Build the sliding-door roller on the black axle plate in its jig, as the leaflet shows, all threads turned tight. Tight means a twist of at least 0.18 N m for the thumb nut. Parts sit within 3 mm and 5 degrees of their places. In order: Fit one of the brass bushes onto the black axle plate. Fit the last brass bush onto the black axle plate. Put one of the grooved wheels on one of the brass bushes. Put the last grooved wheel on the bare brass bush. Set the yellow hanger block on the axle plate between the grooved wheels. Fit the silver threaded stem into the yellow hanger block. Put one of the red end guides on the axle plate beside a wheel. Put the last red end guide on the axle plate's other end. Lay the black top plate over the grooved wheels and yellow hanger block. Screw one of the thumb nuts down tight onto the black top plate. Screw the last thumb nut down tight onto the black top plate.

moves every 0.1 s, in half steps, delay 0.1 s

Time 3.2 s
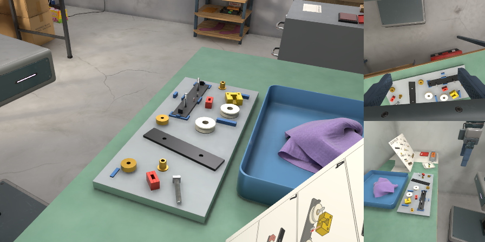C533 R461530421500600500551500586110e377445417

hold
R508500500
R519502504500498500460
R538512506500494500460
R555526511500492500460
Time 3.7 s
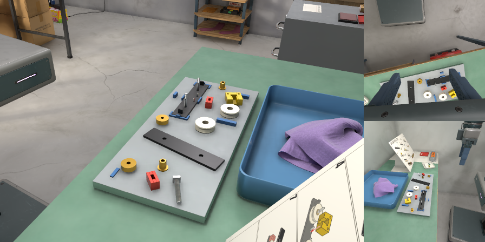C533 R464530421500600500550500587070e379445417

R572540514500492500460
R581550514500490500487
R585556515500488500500
R587558515500488498500
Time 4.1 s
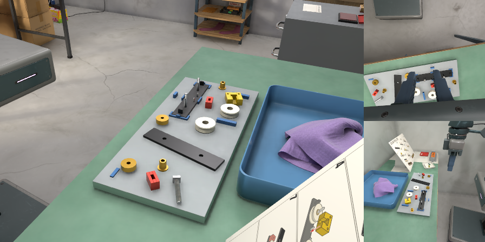C533 R482541425499600500542501591028e400450420

R586560513500490498500
R582562513500490498500
R581564514500490498500
R581566514500488498500
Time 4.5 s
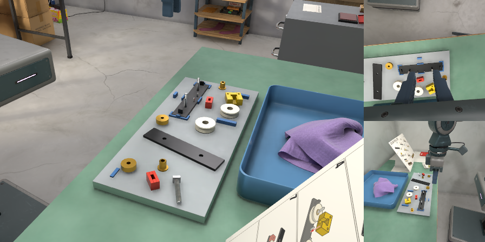C533 R500555428499600499535501594028e420459422

R578568512502490500500
R576570513502490500500
R572574512500490498500
R568578510500492498500
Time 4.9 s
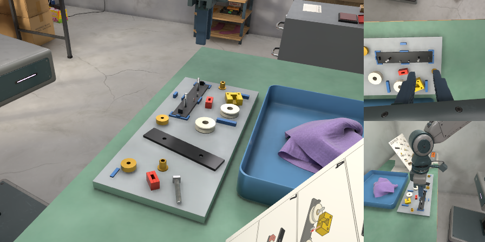C533 R516570430499600500527500596028e438472423

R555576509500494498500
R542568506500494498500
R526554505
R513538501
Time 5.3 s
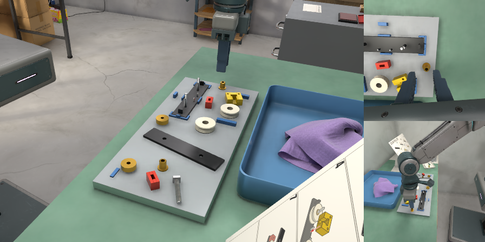C533 R526585432500600500523500597028e448485424

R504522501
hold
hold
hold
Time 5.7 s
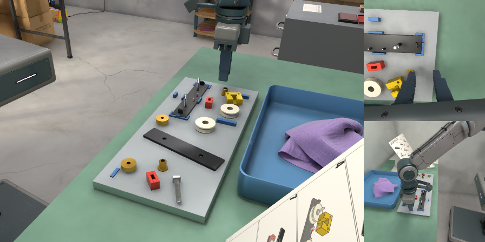C533 R526588432500600500524500597028e449486424

hold
R500500498500498500500
R500498498500486500500
R501496496500470500497
R500494490500450500500
R500496488500430502500
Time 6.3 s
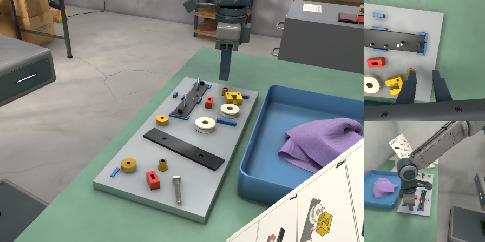C533 R526587432500600500513500599025e449486423

R501498485500412502500
R503502483500402500500
R500502482500396500500
R499504484500396500500
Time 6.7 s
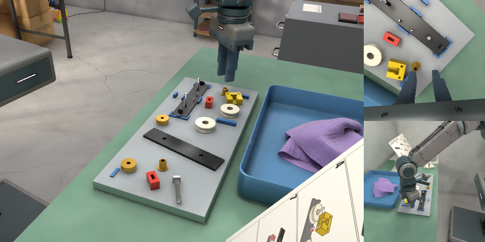C533 R527587428500600500444500583025e450487414

R501506485500408500500
R501508487500424500500
R500510492500446500500
R499510494500466500500
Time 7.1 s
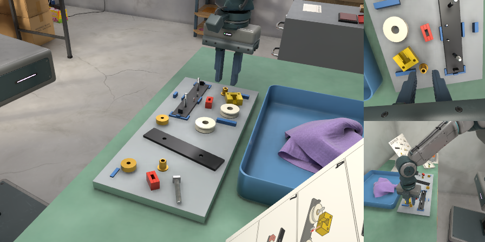C533 R527588426500600500406500534025e451489408

R500506498500484500500
hold
R500500500500500500500
hold
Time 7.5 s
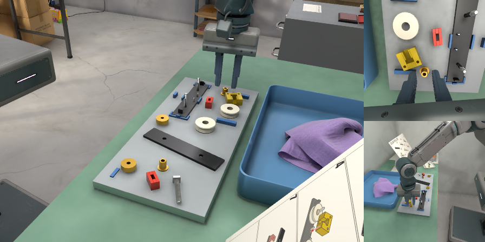C533 R527590425500600500403500523025e451489407

hold
R500504500
R500508500
R500512500
R500512500
R500510498
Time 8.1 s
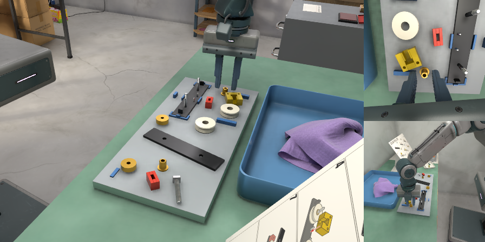C533 R527591425500600500403500523025e451490407

R500508498
hold
hold
R498500500500500500475
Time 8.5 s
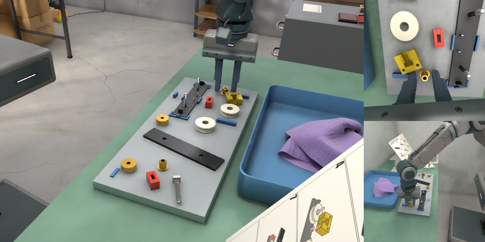C533 R527593425500600500403500523025e452491407

hold
R500500500
hold
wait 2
R500486500
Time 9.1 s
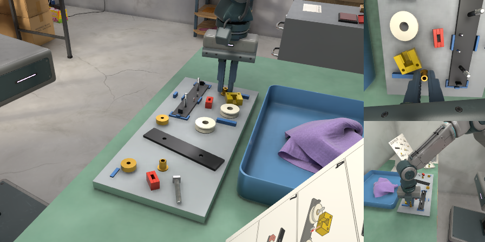C533 R527593425500600500403500523011e452491407

R496470501
R480454502
R462448502
R445460501
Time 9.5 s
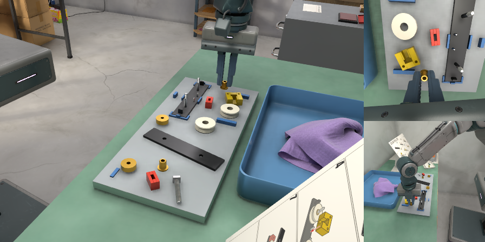C533 R524586425500600500403500523011e447484407

R437480503
R448496505
R464502503
R482504500
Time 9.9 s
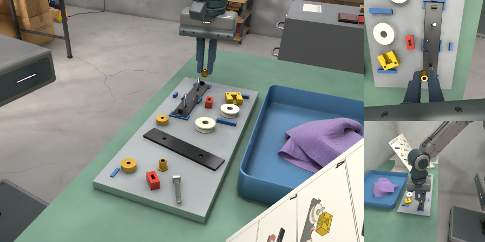C533 R513582426500600500403500523011e441476406

hold
hold
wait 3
R502502500
R502506500
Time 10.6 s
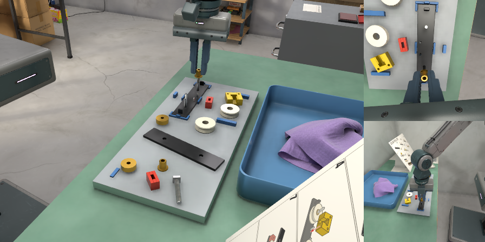C533 R511582426500600500403500523011e440475406

R500510500
R498514500
R500518500
R500524500
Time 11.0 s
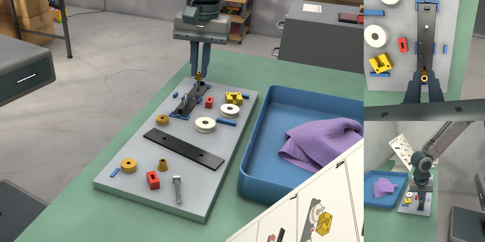C533 R511584426500600500403500523011e441476406

R500526500
R500522500
R500518500
R500514500
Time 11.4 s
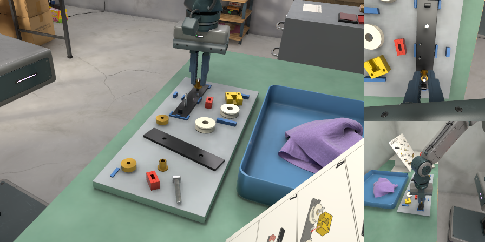C533 R511590426500600500403500523011e443479406

R500508500
hold
hold
R500500500500500500510
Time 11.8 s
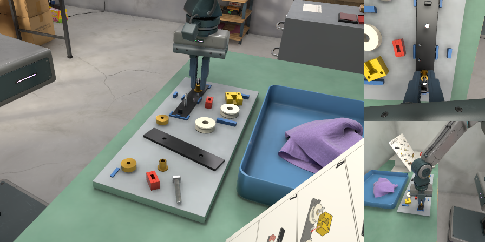C533 R511592426500600500403500523011e444480406

R500500500500500500509
hold
hold
R500492500
R500480500
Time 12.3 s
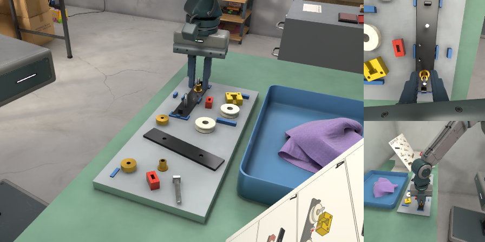C533 R511592426500600500403500523020e444480406

R497458496
R496438491
R492426471500498500500
R487424446500496500500
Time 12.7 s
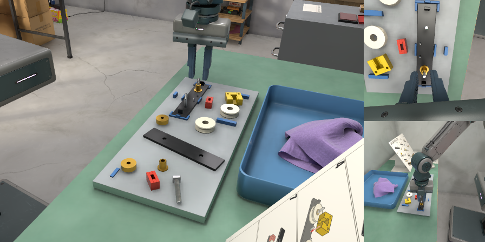C533 R511581425500600500403500523020e438474405

R480436422500496500508
R477452409500496500500
R475468401500494502500
R474482395500494502500
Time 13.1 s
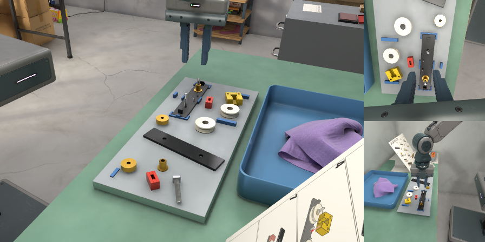C533 R507570410500600500402500521028e431468399

R474494393500494500500
R474504395500494500500
R474514397500494500500
R475526399500494500500
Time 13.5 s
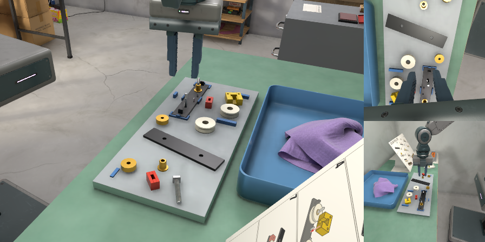C533 R501568385500600500401500515028e424467387

R476540403500494500500
R479554410
R483564428500496500500
R488568451
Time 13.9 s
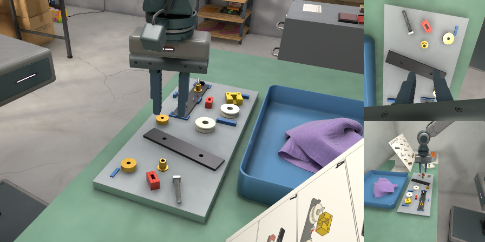C533 R496578365500600501401500512028e424472377

R492558473
R498544488
R499526496
hold
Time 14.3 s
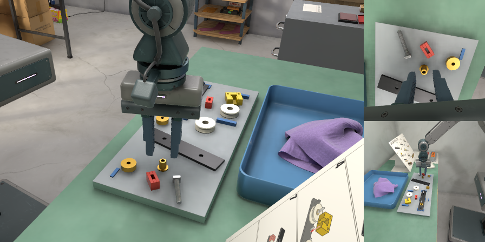C533 R495589359500600501401500511028e427476374

hold
hold
R500500502
hold
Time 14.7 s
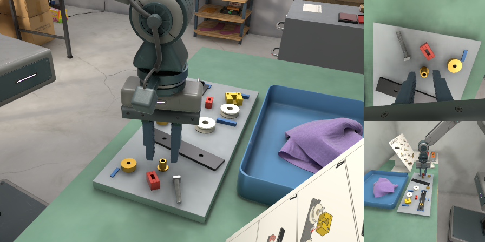C533 R495590359500600501401500511028e427476374

R500500502
hold
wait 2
R500504500
R502508500
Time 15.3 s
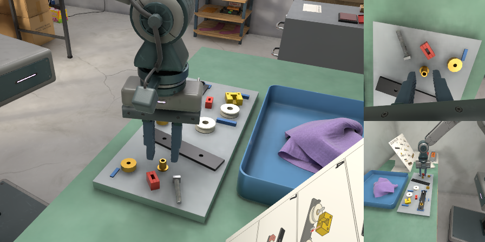C533 R495590360500600501401500511028e427476374

R502510500
R500510500
R500514500
R500516500
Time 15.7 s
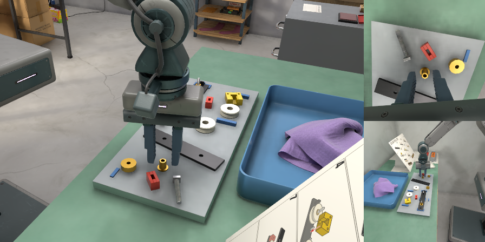C533 R495592360500600501401500511028e428477373

R500512500
R498508500
hold
hold
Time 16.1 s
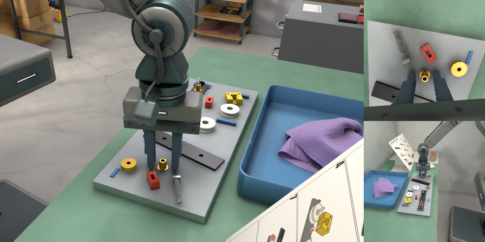C533 R495594360500600501401500511028e429479373

R500500498500498500472
hold
R500500500
hold
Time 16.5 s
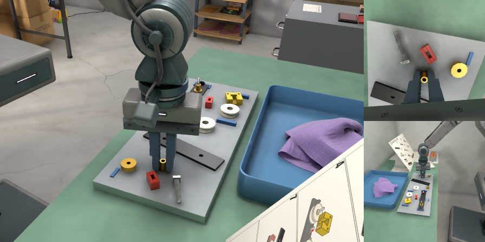C533 R495594360500600501400500510011e429479373

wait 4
R500500498
hold
hold
hold
R500486502
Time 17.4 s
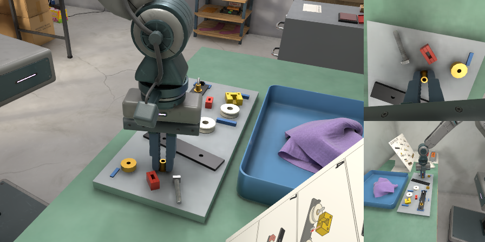C533 R495594360500600501400500510011e429479373

R501472506
R503460526
R508454547
R513458573
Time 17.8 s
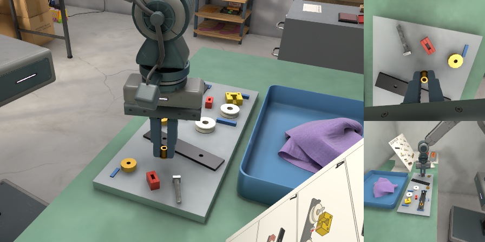C533 R496588363500600501400500510011e427476375

R519468590
R520478598
R519486600
R517494601
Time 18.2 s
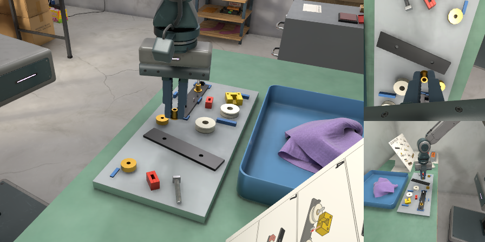C533 R500581385500600501400500510011e428471386

R518498598
R518504586
R515508570
R510512547
